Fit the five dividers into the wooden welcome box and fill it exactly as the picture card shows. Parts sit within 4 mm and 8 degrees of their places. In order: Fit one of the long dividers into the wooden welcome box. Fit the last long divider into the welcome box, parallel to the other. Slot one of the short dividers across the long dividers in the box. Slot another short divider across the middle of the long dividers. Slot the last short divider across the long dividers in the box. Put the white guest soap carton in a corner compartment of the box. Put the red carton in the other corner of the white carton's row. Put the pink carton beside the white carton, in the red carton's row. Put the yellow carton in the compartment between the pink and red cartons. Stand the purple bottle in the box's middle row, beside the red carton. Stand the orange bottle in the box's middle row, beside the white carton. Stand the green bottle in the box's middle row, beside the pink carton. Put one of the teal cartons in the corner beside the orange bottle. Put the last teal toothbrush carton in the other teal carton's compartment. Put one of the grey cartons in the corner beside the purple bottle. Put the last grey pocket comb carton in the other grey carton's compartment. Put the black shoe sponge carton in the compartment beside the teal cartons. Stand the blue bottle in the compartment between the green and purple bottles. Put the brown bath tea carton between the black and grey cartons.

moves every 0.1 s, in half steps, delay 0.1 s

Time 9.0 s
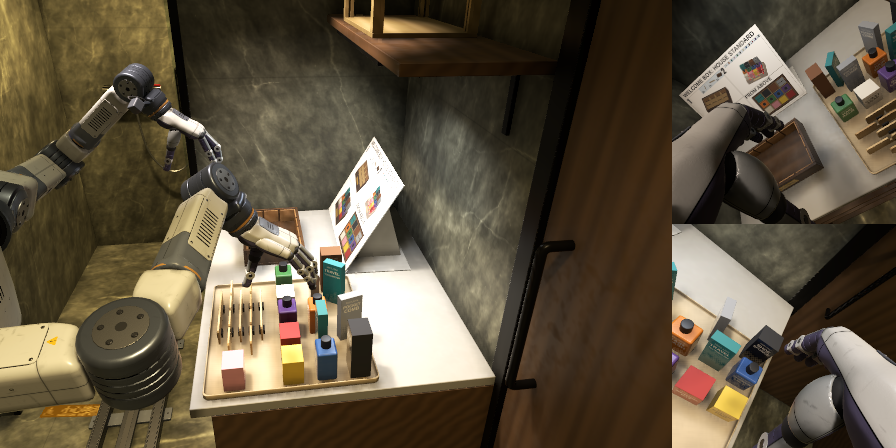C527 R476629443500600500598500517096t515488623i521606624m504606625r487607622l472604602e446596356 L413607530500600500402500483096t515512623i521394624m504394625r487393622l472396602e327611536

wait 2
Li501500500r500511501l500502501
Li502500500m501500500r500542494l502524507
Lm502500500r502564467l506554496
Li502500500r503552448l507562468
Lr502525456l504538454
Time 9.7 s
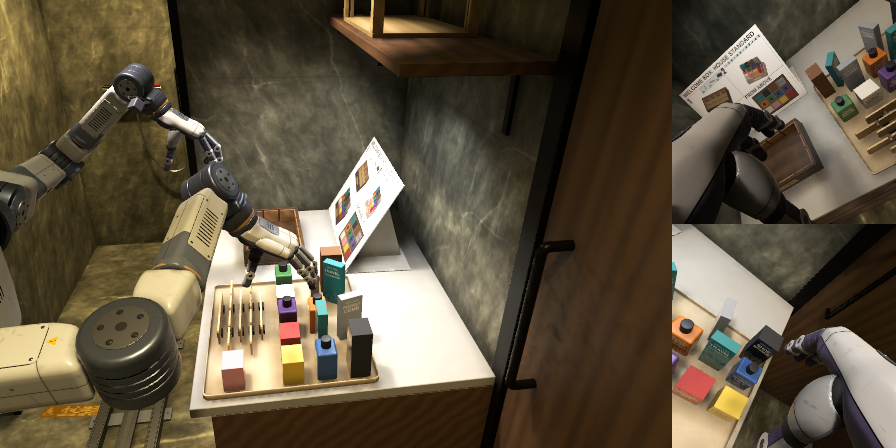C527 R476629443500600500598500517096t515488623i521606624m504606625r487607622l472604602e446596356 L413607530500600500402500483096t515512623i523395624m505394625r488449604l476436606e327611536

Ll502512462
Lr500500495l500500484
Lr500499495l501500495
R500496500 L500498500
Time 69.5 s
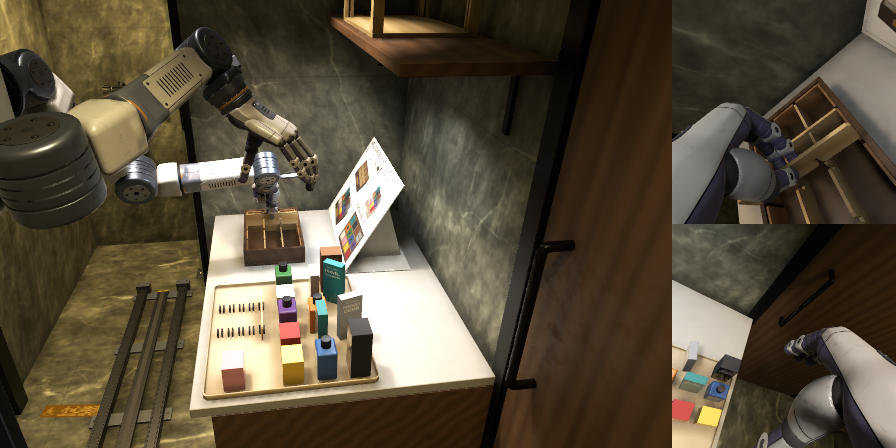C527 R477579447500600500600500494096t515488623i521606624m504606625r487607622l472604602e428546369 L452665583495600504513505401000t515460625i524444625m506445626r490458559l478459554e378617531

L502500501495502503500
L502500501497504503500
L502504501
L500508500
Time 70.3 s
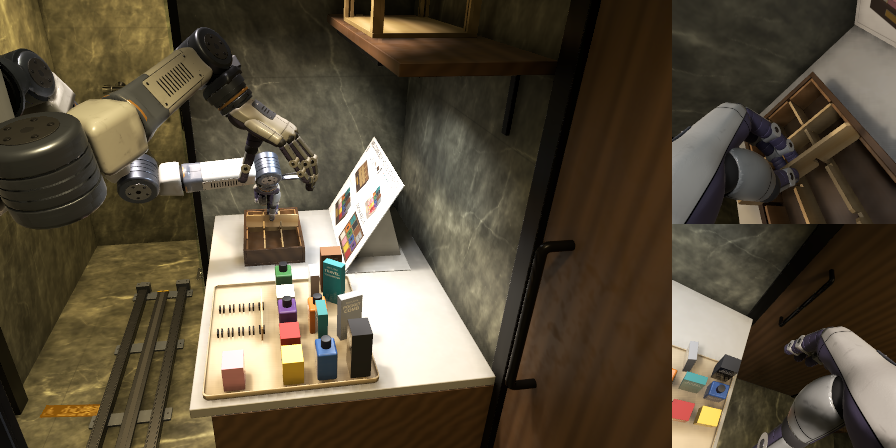C527 R477579447500600500600500494096t515488623i521606624m504606625r487607622l472604602e428546369 L452667583493600501511502401000t515460625i524444625m506445626r490458559l478459554e379616531

hold
L500502500501500498500
L498504499499500496500
L496504499500500494500
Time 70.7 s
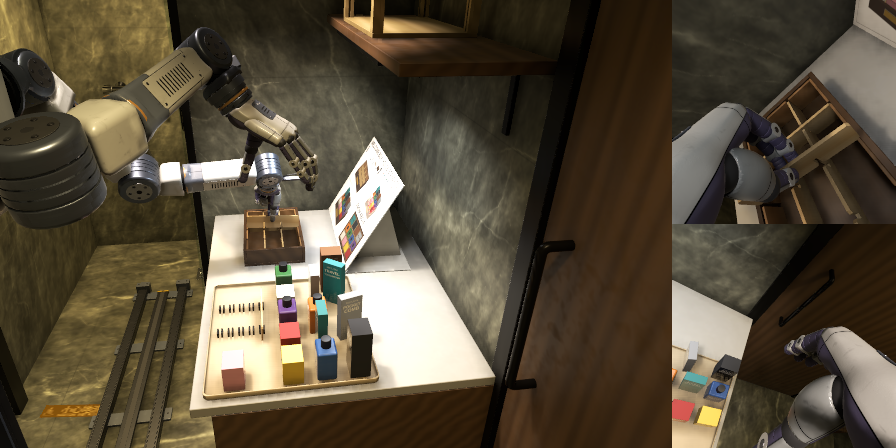C527 R477579447500600500600500495096t515488623i521606624m504606625r487607622l472604602e428546369 L452668584494600502511502401000t515460625i524444625m506445626r490458559l478459554e379616531

L496504499502500492500
L496506499502500494500
L496506499501500496500e490500506
Le494498507
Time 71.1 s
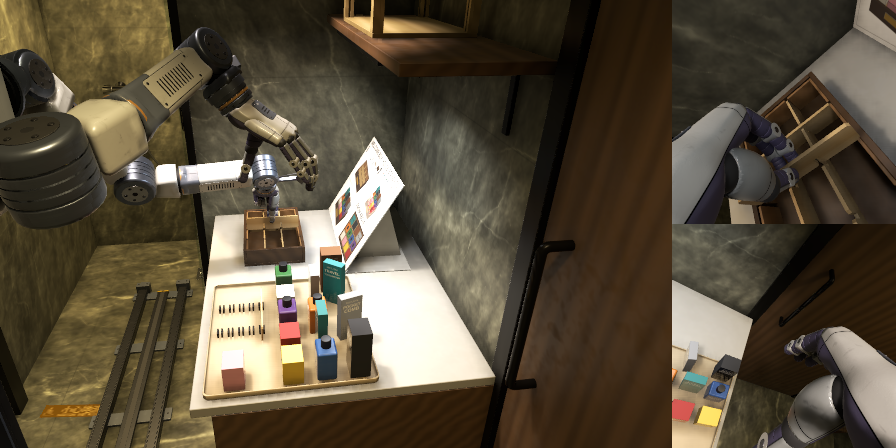C527 R477579447500600500600500495096t515488623i521606624m504606625r487607622l472604602e428546369 L452669583498600502511502401000t515460625i524444625m506445626r490458559l478459554e376617531

hold
hold
L500502500t501488496i499505499m500506498
L502506501499500502500t501482493i498508497m500509496l501500499
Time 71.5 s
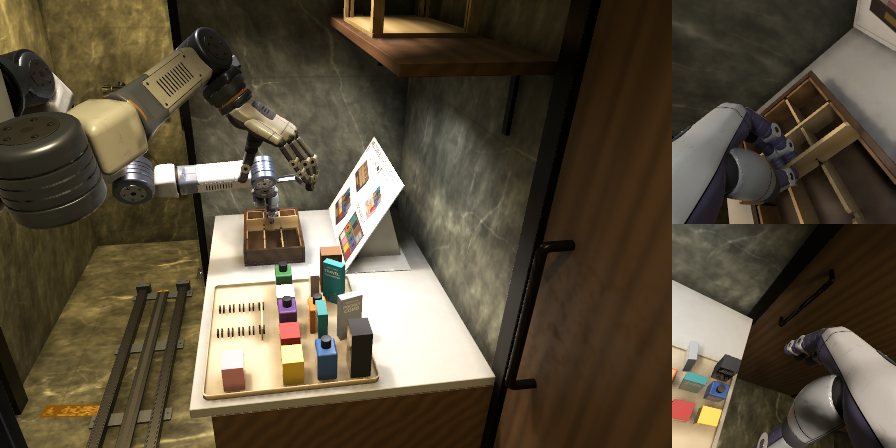C527 R477579447500600500600500494096t515488623i521606624m504606625r487607622l472604602e428546369 L452669583499600502512502401000t515460625i524444625m506445626r490458559l478459554e376617531

L502508501499500504500t501481492i498509497r500499498l500500498
L502510501m499510495l500499498
L502512501t502482493
L502514501r500500499l500499499
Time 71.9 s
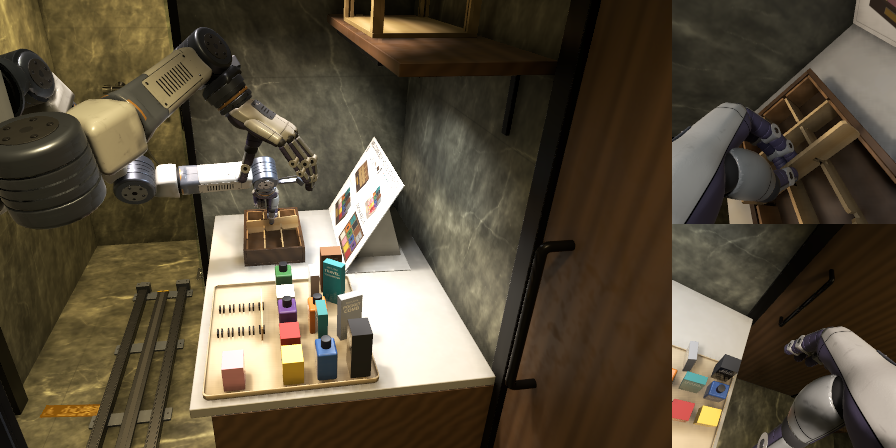C527 R476579447500600500600500495096t515488623i521606624m504606625r487607622l472604602e428546369 L452670583497600502512502401000t514459624i523445625m507445626r490457557l478459552e377617531

L502512499
L502512499
L502516499
L502500501
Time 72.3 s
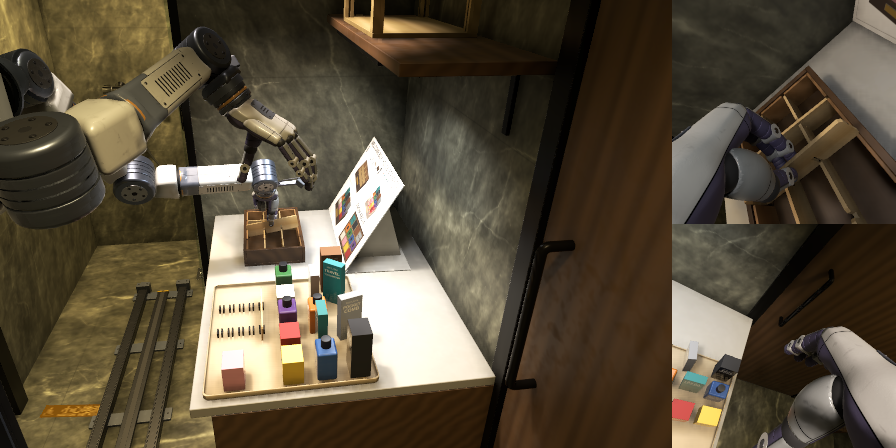C527 R476579447500600500600500495096t515488623i521606624m504606625r487607622l472604602e428546369 L451672584497600502512503401000t514459624i523445625m506445626r490457556l478458551e377617530

L502500499
hold
hold
hold
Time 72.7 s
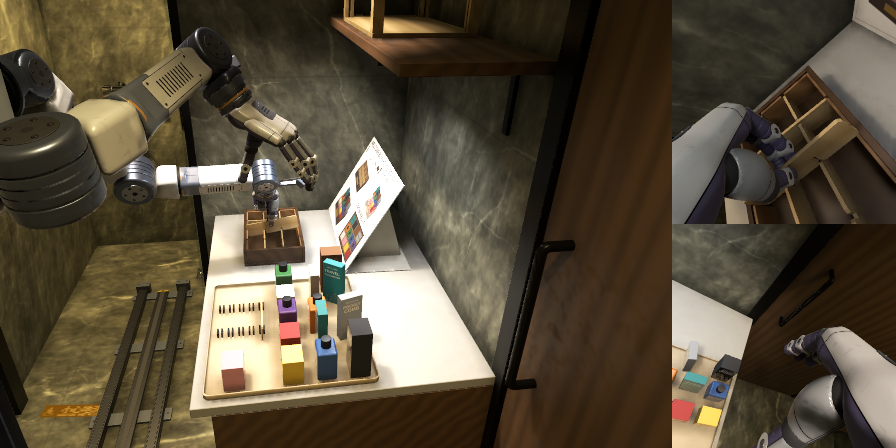C527 R477579447500600500600500495096t515488623i521606624m504606625r487607622l472604602e428546369 L452671584497600502512502401000t514459624i523445625m506445626r490457556l478458551e377617531

hold
Lt502487496i499506498m499507497
Lt501496499i500502499m500502499
Lt500501500i500499500m500499500
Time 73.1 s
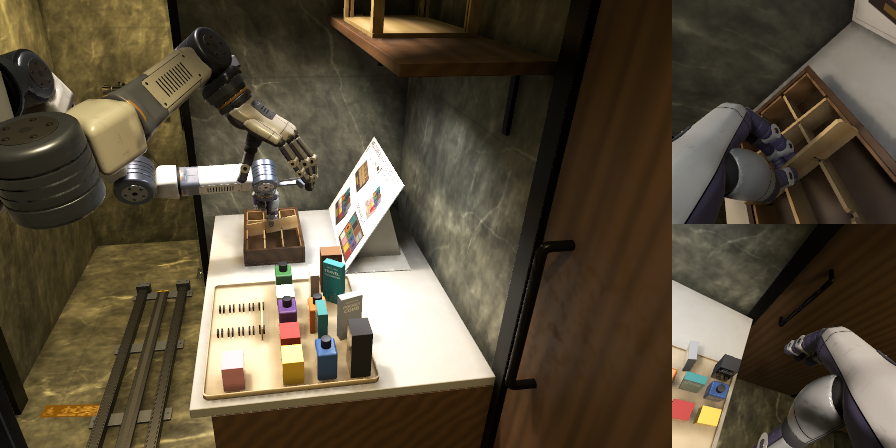C527 R476579447500600500600500494096t515488623i521606624m504606625r487607622l472604602e428546369 L452671583497600502512502401000t514459624i523445625m506445626r490457556l478458551e377617530

Lt500503500i500496500m500497500
Lt500506500i500495500m500494500
Lt501508499i500493500m500493499r500501504l500500503
Lt501506500i500497500m500496499l501502505
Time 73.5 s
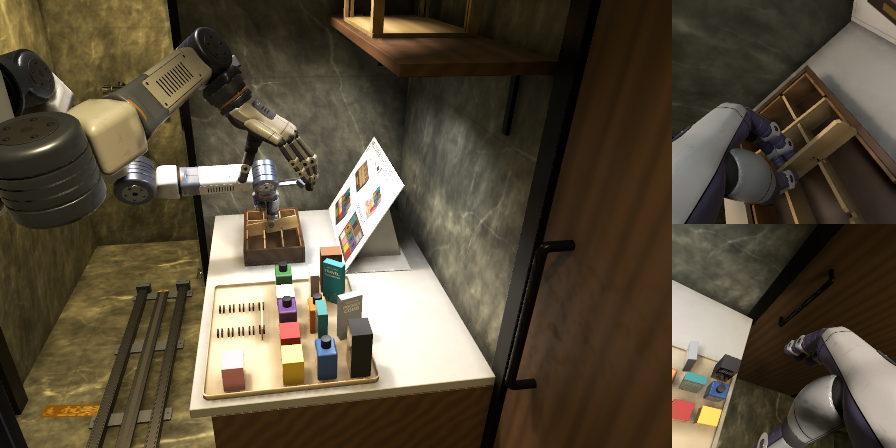C527 R477579447500600500600500494096t515488623i521606624m504606625r487607622l472604602e428546369 L452672583497600502511502401008t514464625i523440625m506441626r490457556l478458551e377617530

Lt501503500l501503504
L500496500r500501506l501502504
L500486500l500500502
L500474500l500500502
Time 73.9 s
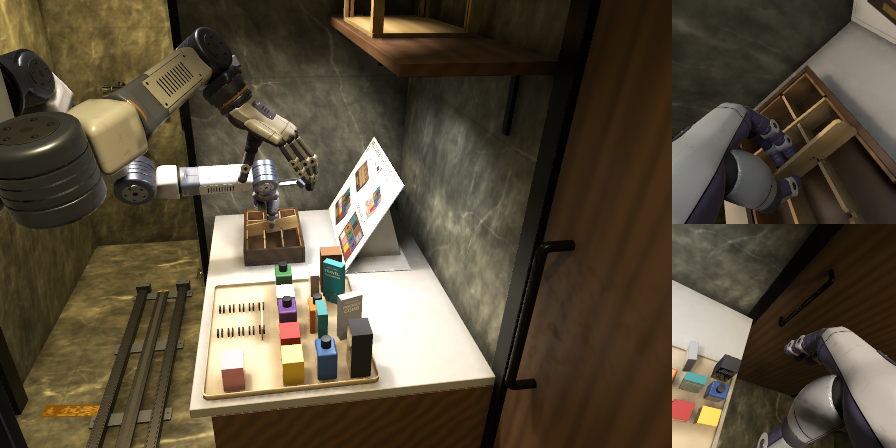C527 R477579447500600500600500494096t515488623i521606624m504606625r487607622l472604602e428546369 L452671583497600502511502401015t515468624i523438625m506438625r490459563l479461557e377617531

L500468500l500500502
L500468500r500500501
L500470500
L500472500
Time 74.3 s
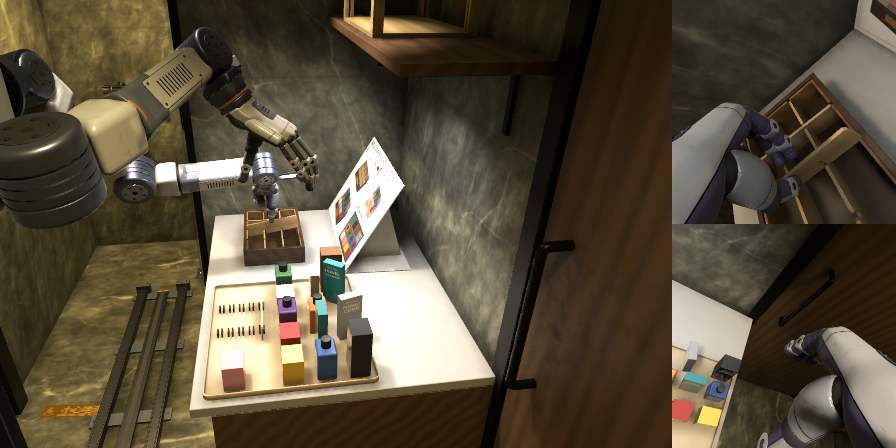C527 R477579447500600500600500495096t515488623i521606624m504606625r487607622l472604602e428546369 L452665583497600502512502401015t515468625i523438625m506438625r490459566l478461559e376617532

hold
hold
L500500500
hold
Lt500498500i500501500m500501500
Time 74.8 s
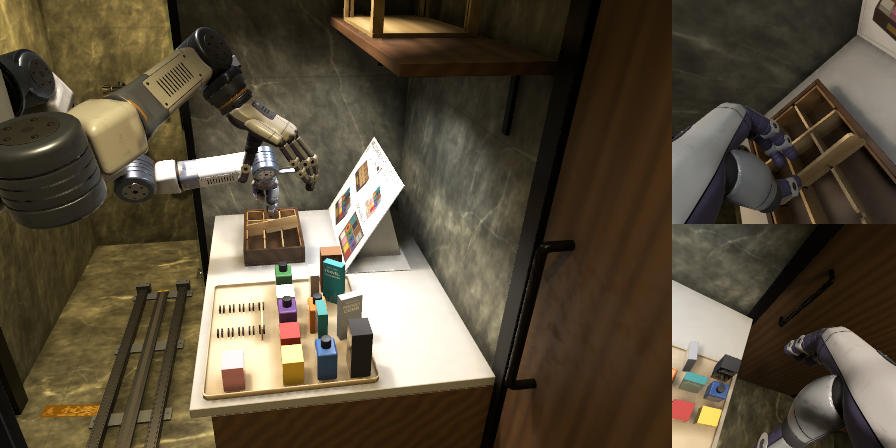C527 R477579447500600500600500494096t515488623i521606624m504606625r487607622l472604602e428546369 L452662583497600502511502401015t515468625i523438625m506438625r490459566l478461559e376616532

Lt500494500i500505500m500505500
hold
Lt500495500i500505500m500505500
Lt500495500i500505500m500505500
Lt500495500i500505500m500505500
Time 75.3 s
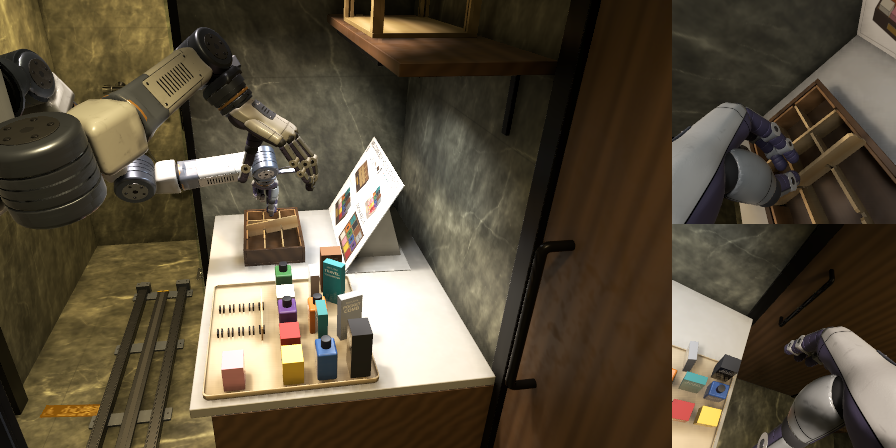C527 R477579447500600500600500494096t515488623i521606624m504606625r487607622l472604602e428546369 L452662583497600502511502401004t515462625i523444625m506443625r490459566l478461559e376616532

Lt500495500i500505500m500505500
L514498504t501495498i500503499m500502499
L535496507501500498500t501490497i499505498m500505498r500500498l501500498
L555494510503500497500t502484494i498508497m499508496r500500497
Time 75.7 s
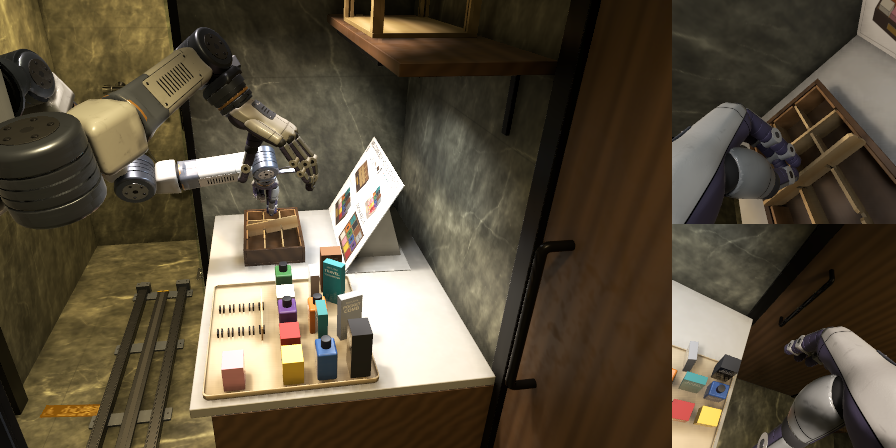C527 R476579447500600500600500494096t515488623i521606624m504606625r487607622l472604602e428546369 L453662584497600502511502401000t515458624i524448625m506448625r490459566l478461559e379615532

L565496511503500497500t501494498i499503499m500503499l501499497
L555500510503500497500t500497499i500502499m500502499r500500497
L535508507r500500497l500500498
L516512502501500498500l500500498
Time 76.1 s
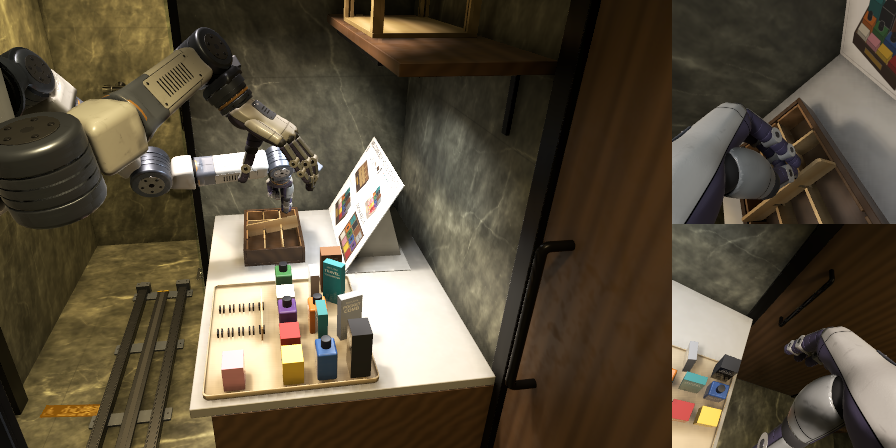C527 R477579447500600500600500494096t515488623i521606624m504606625r487607622l472604602e428546369 L465662586499600504512504401000t515457624i524449625m507449625r490459562l479460556e390610530

Lr499499498
hold
hold
hold
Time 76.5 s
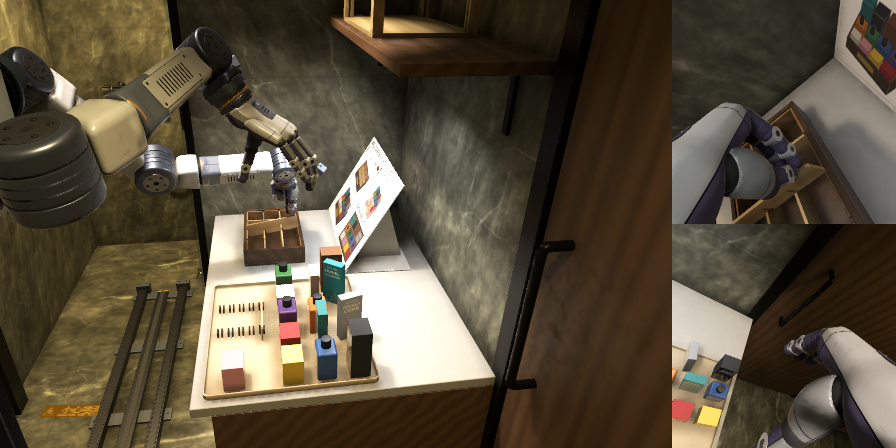C527 R476579447500600500600500495096t515488623i521606624m504606625r487607622l472604602e428546369 L466663586500600503512503401000t515457624i524449625m507449625r490459560l479460554e391610530

L500504500
L500508500l500500501
L500512500
L500512500
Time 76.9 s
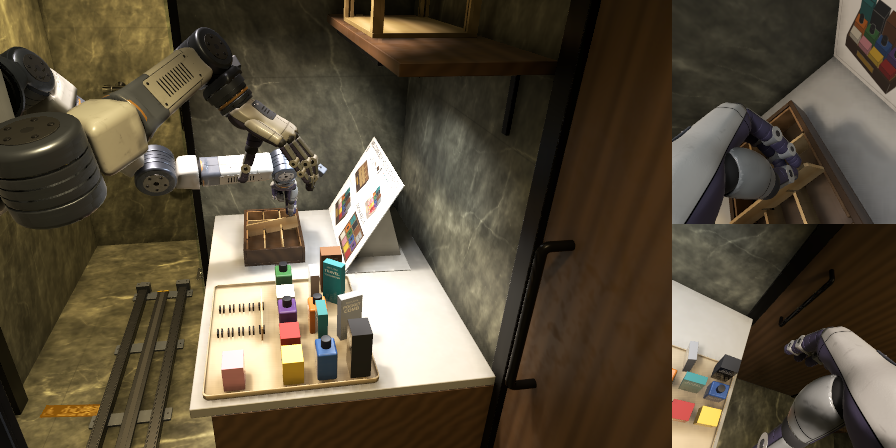C527 R477579447500600500600500495096t515488623i521606624m504606625r487607622l472604602e428546369 L466664586500600503512503401000t515457624i524449625m507449625r490459560l478460555e391610530

L500512500
L500512500
L500514500t501493497i499504499m499503498r500500501
L500518500
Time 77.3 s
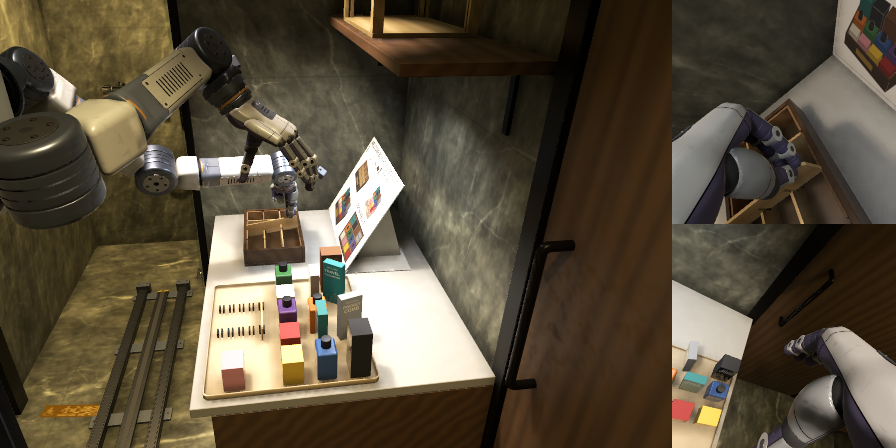C527 R476579447500600500600500494096t515488623i521606624m504606625r487607622l472604602e428546369 L466666586500600504512504401000t515457624i524448625m507448625r490459560l478460555e391610529

L500522500t501493498
L500526500m500503499
L501530498
L501534498t501492497i498505498m500504498
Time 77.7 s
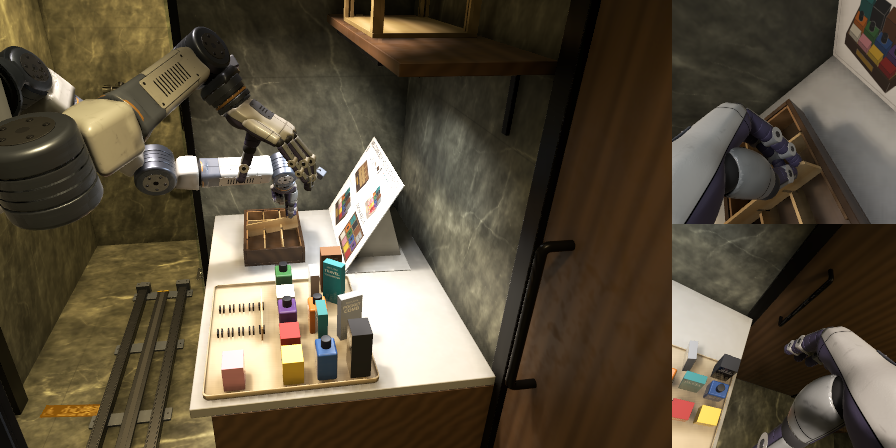C527 R476579446500600500600500495096t515488623i521606624m504606625r487607622l472604602e428546369 L466666586501600504512504401000t515456624i525447626m506448625r490459561l478460555e392610529

L501540498
L501544498t501493498r500500499l501500499
L505508505499500502500t501494498m500504499
hold
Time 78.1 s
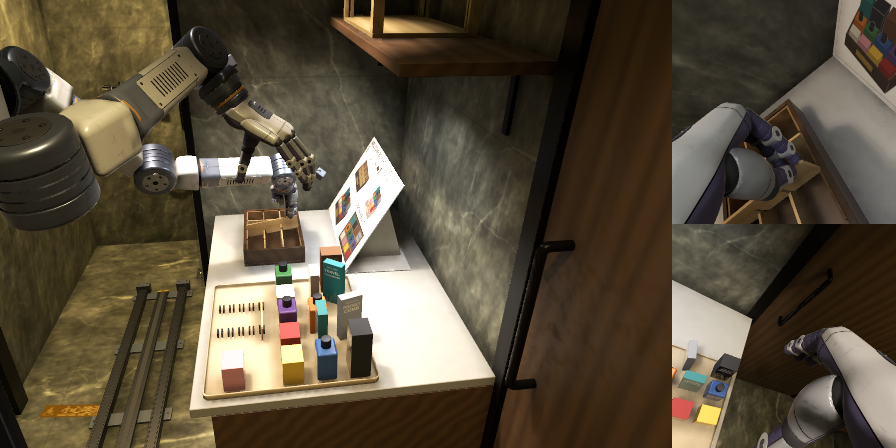C527 R476578446500600500600500494096t515488623i521606624m504606625r487607622l472604602e428546369 L466666586501600505512505401000t514456624i524446626m506448625r490459560l479460555e392610529

hold
L504510501498500499500
hold
hold
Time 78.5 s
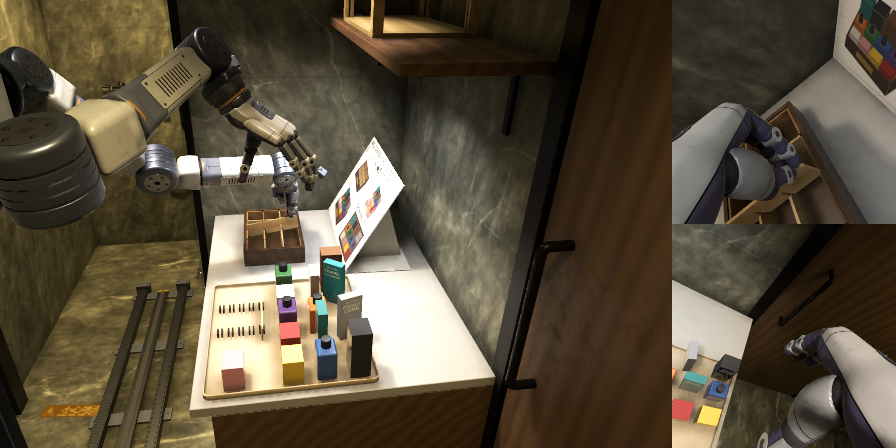C527 R476579446500600500600500494096t515488623i521606624m504606625r487607622l472604602e428546369 L466666587501600505512505401000t514456624i524448625m507449625r490459560l479460554e392610529

L502500501
L502486501
L502476501r500500501l500500501
L500472500t501493498
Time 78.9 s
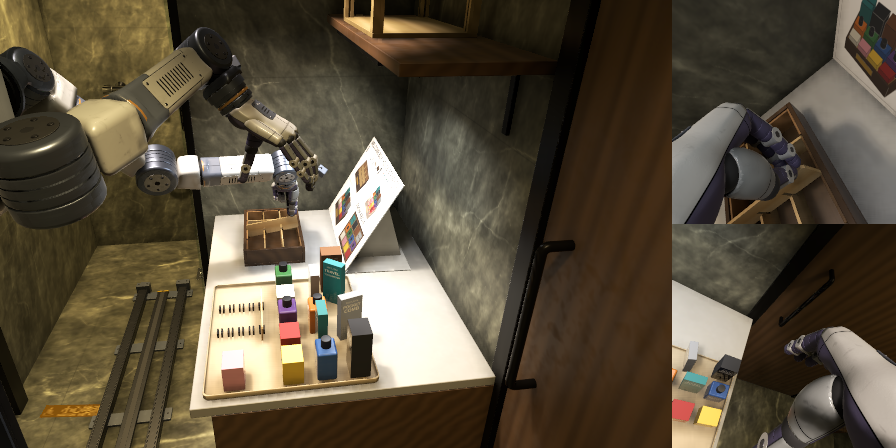C527 R477579447500600500600500494096t515488623i521606624m504606625r487607622l472604602e428546369 L467663587501600504512504401000t515456624i524449625m507449625r490459560l479460555e391610530

L498480499t501492498m499504498
Lt501491497i499505498r500500499l500500499
Lt501490496m499505497
Lt501489496i498506498r500499498l501500498
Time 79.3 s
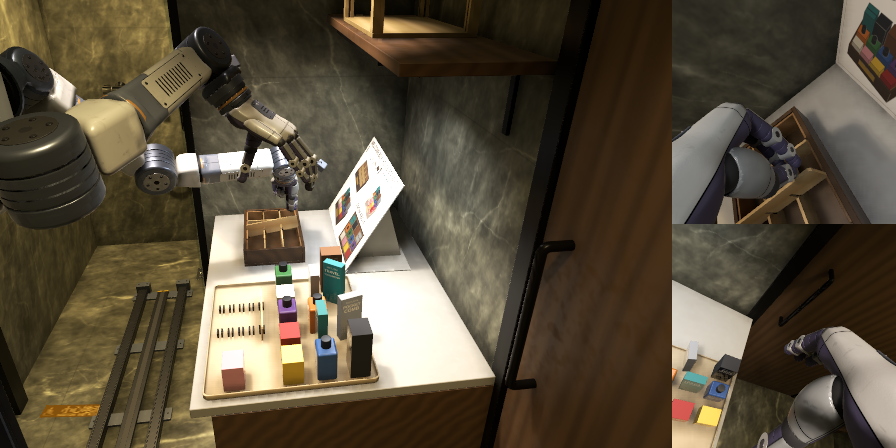C527 R476579447500600500600500494096t515488623i521606624m504606625r487607622l472604602e428546369 L467661587501600504512504401000t515455624i524449625m506449625r490459560l478460555e391610530

Lt501488496m500506497r500499498l501499498
Lt501491497i498505498m500505498r500499497l501499498
L496500499t501496499i499503499m500502499
L483502495499500496500t501501499i500499500m499498499r500501501l501501501
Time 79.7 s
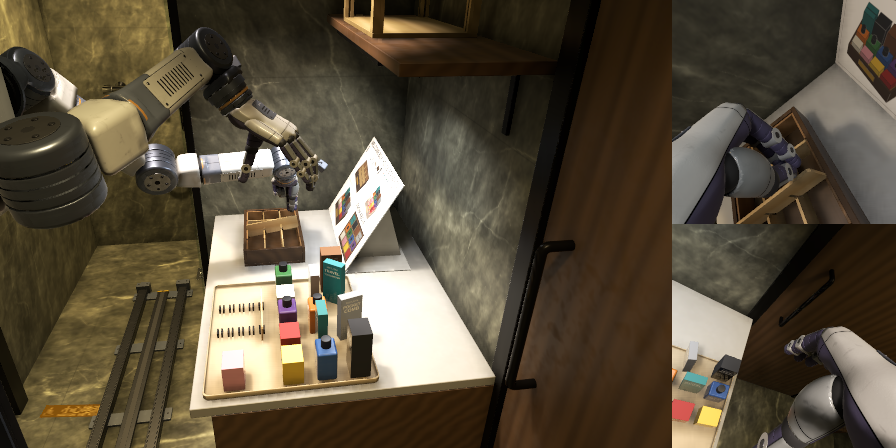C527 R477579447500600500600500494096t515488623i521606624m504606625r487607622l472604602e428546369 L467661587501600504512504401000t515455624i524449625m506448626r490458557l479459552e391610530

L467504493498498491500t501510500i501492500m500492500l500500503
L456506493499498487500t500515500i500490500m500488500r500501507l500501504
L454506492499498487500i500488500m500489501r500501504
L454506492499498487500i500493500l501502503
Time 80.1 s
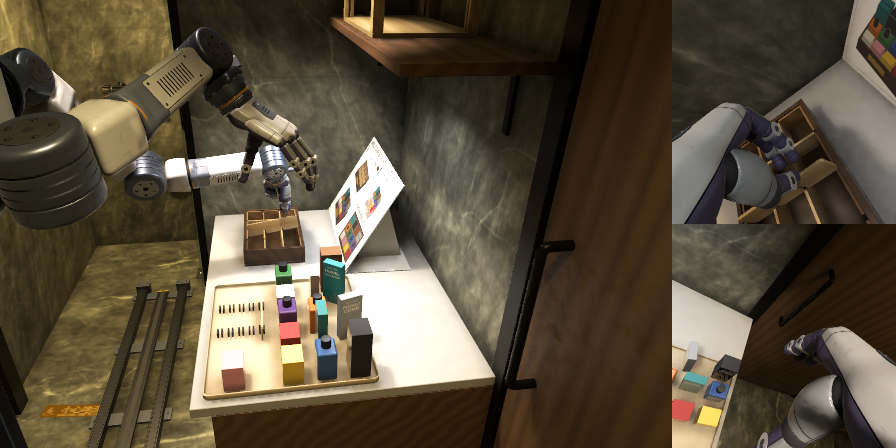C527 R477579447500600500600500495096t515488623i521606624m504606625r487607622l472604602e428546369 L459662585508600504513503401015t515468624i524439625m506437625r490459563l479460556e380616531

L457506491497498487500i500497500m500498500r500500502l500501503
L459510491497498489500
L465514493498498491500r500500502l500500502
L478520496500500494500r500500502
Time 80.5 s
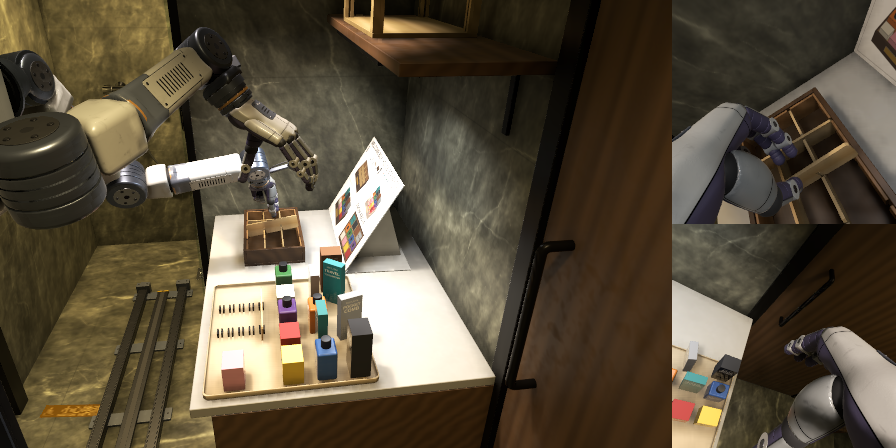C527 R477579447500600500600500495096t515488623i521606624m504606625r487607622l472604602e428546369 L451663584515599503515500401020t515471624i524436625m506436625r490460565l478461559e369620530

L492524498499500496500
L502524499
L506526500
L506526500
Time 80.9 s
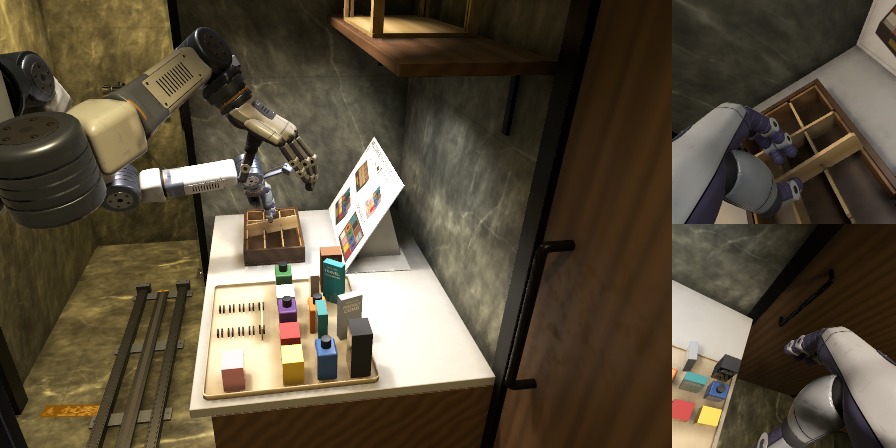C527 R477579447500600500600500494096t515488623i521606624m504606625r487607622l472604602e428546369 L451668584517598502515499401020t515471624i524436625m506436625r490460566l479461560e367621529

L504522501
L502514501
hold
hold
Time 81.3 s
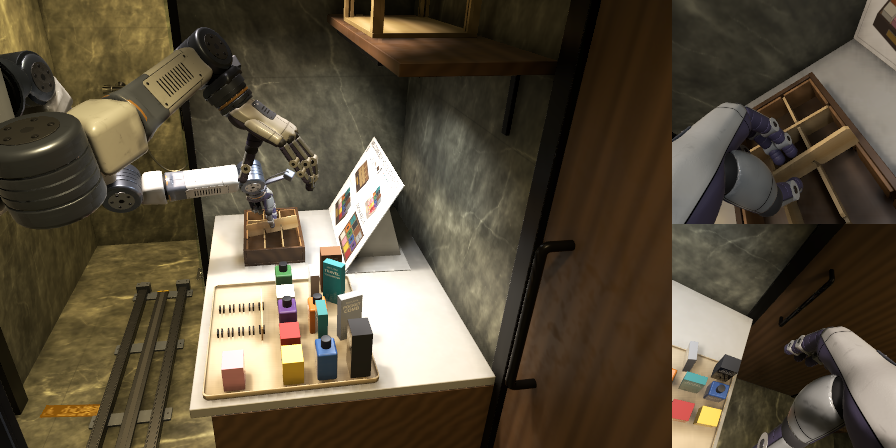C527 R477579447500600500600500494096t515488623i521606624m504606625r487607622l472604602e428546369 L452671584517598502515500401020t515471624i524436625m506436625r490460566l479461560e368621528

hold
Lt500496500i500505500m500505500
hold
Lt500496500i500506500m500505500
Lt500496500i500506500m500505500
Li500506500m500505500
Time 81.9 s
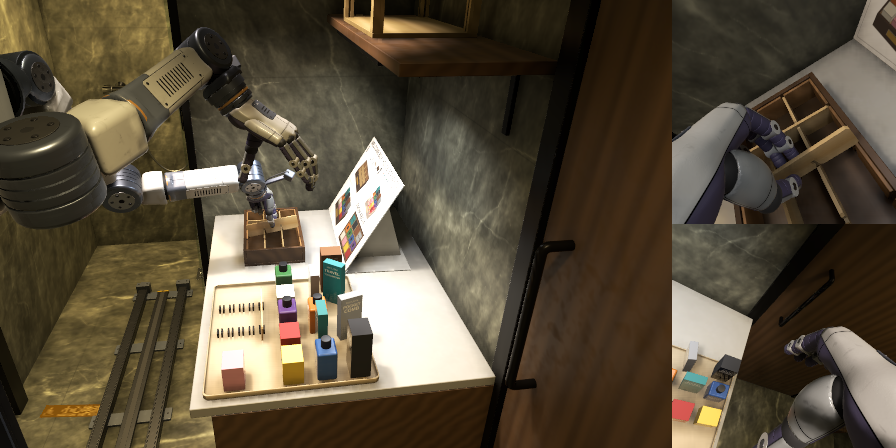C527 R477579447500600500600500495096t515488623i521606624m504606625r487607622l472604602e428546369 L452671584517598502515500401011t515467624i524441626m506441625r490460566l479461560e368621528

Lt500497501i500506500m500505500
Lt500496500i499505499m500506499
Lt500496500m500505500
Lt500498499m500501499
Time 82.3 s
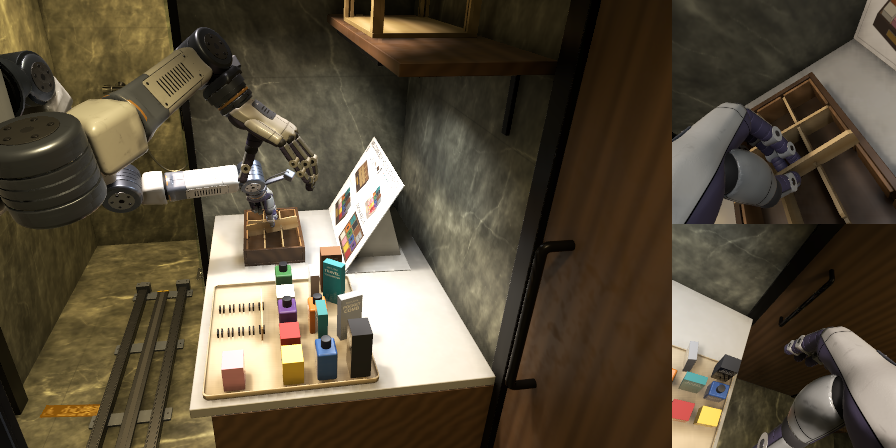C527 R477579447500600500600500495096t515488623i521606624m504606625r487607622l472604602e428546369 L451671584517598502515500401002t515464625i524447626m506447626r490460566l479461560e368621528

Lt500493498i499504499m500502499r500500499l500500499
Lt501487496i499506498m500504497r500500497l501500497
Lt501484494i498508497m500506496
Lr500500497
Lt501486495i498509497m499507497r500500497l501500497
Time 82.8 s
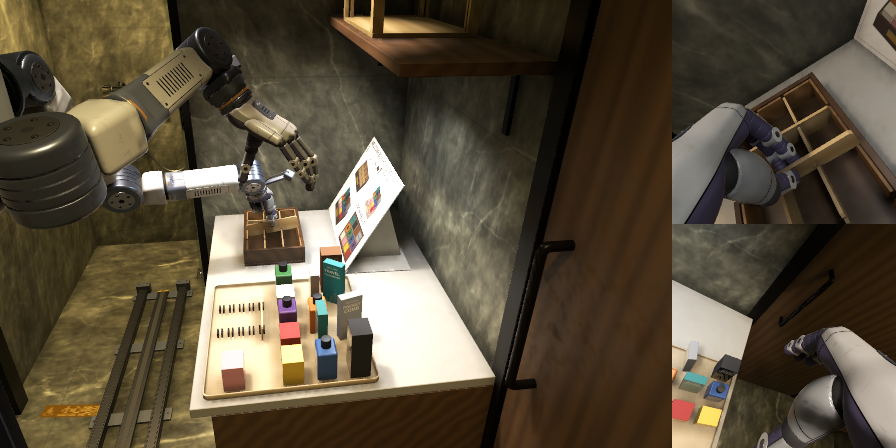C527 R477579447500600500600500494096t515488623i521606624m504606625r487607622l472604602e428546369 L451671584517598502515500401000t515462624i524448626m507447625r490460563l479461557e368621528

hold
Lr500500497
L500498500499500502500r500500497l500500498
L502496501501500504500
